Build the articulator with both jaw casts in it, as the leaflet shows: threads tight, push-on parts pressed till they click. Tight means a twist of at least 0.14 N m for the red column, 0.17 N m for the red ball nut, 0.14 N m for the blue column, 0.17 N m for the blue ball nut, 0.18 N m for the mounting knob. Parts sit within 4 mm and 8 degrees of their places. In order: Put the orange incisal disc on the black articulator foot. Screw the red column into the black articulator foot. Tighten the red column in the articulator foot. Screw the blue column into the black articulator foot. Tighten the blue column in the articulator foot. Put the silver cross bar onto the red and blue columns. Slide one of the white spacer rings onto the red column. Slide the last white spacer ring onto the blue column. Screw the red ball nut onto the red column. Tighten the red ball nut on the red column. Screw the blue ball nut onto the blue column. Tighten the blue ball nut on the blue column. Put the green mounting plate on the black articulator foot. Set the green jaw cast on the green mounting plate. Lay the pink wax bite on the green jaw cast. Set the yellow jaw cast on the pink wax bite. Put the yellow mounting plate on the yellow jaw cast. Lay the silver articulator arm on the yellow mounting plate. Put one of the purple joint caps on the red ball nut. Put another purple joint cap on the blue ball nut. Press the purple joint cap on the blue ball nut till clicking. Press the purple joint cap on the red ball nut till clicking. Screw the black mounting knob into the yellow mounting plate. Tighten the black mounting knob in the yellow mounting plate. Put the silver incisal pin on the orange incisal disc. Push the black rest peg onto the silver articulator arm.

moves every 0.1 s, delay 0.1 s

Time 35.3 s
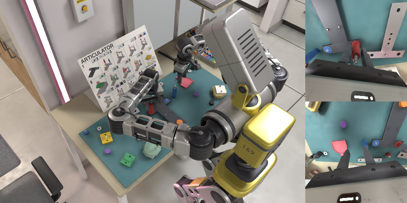C549 R533749503500600500448500414040e601695525 L494765470500600500414500449031e467700404

L500500500500441500500e500500500
L500500500500441500500
L500500500500442500500
L500501500499442500500
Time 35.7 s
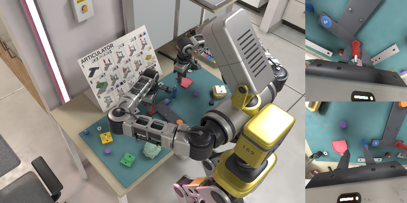C549 R533749503500600500448500414040e601694525 L494764470500600500485500401031e467701403

L500500500500441500500e500500500
L500499500500441500500
L500500500500442500500
L500500500500442500500
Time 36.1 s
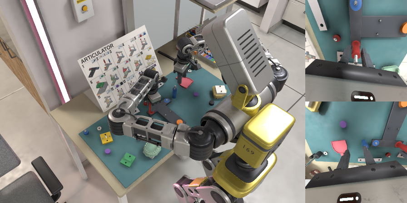C549 R533749503500600500448500414040e601694525 L494764470500600500567500425031e467702403

L500500500500441500500e500503499
L500500500500441500500
L500500500500442500500
L500500500500442500500e500502500
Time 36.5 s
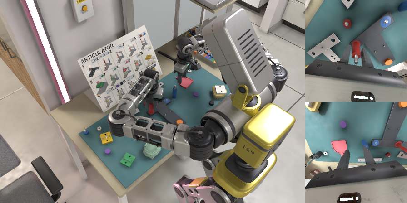C549 R533749503500600500448500414040e601694525 L494764470500600500600500504031e467704403

L500500500500441500500
L500500500500441500500
L500500500500442500500e500502499
L500501500500442500500
